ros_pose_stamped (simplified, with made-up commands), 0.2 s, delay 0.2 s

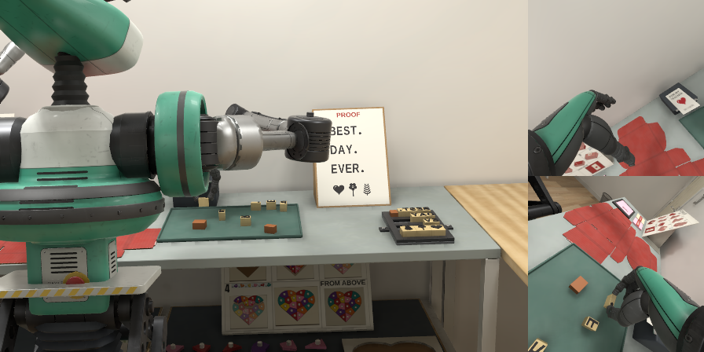R 533 -182 67, 1 1 -100, -6 100 1, 10, tips 15 29 124, 16 64 126, 7 44 68, -10 40 60, -21 39 55. L 587 51 401, 0 0 -100, -100 0 0, 96, tips 15 12 123, 21 -106 124, 4 -106 125, -13 -107 122, -28 -104 102. Base. Camera -1196 -367 551, 97 2 -25, 1 -100 -4
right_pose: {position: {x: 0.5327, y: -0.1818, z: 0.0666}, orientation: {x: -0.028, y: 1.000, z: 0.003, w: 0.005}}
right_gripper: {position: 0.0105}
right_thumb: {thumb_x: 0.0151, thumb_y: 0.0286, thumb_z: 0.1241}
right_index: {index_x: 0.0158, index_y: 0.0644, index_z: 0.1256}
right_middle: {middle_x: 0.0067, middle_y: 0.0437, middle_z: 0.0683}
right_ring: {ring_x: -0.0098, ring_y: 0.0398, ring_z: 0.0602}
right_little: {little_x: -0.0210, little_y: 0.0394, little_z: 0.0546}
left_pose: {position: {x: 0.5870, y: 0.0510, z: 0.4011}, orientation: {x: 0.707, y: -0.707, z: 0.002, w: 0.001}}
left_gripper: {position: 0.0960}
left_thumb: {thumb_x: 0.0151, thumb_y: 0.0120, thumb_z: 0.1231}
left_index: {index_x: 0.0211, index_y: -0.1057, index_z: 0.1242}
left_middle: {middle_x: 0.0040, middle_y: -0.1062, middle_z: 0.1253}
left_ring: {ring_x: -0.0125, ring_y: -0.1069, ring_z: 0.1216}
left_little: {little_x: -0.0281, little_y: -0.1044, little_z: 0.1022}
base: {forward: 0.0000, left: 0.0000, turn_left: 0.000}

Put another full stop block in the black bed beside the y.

right_pose: {position: {x: 0.5175, y: -0.2580, z: 0.0776}, orientation: {x: 0.080, y: 0.997, z: 0.018, w: 0.011}}
right_gripper: {position: 0.0000}
right_thumb: {thumb_x: 0.0161, thumb_y: 0.0404, thumb_z: 0.1211}
right_index: {index_x: 0.0173, index_y: 0.0528, index_z: 0.1225}
right_middle: {middle_x: 0.0068, middle_y: 0.0437, middle_z: 0.0648}
right_ring: {ring_x: -0.0098, ring_y: 0.0408, ring_z: 0.0577}
right_little: {little_x: -0.0212, little_y: 0.0405, little_z: 0.0517}
left_pose: {position: {x: 0.5869, y: 0.0506, z: 0.4010}, orientation: {x: 0.707, y: -0.707, z: 0.002, w: 0.001}}
